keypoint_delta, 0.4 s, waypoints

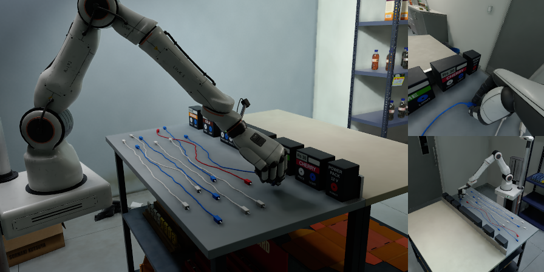R 198 451 1041, 20 93 31, 76 5 -64, 0, tips 21 51 176, 23 81 178, 9 63 91, -14 59 80, -31 59 73. Base. Camera 492, -1 28 96, 100 4 0

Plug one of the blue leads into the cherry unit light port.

R509495498480502499482503502t501507498i500494498m500501501r499501500l501499501 B500500500
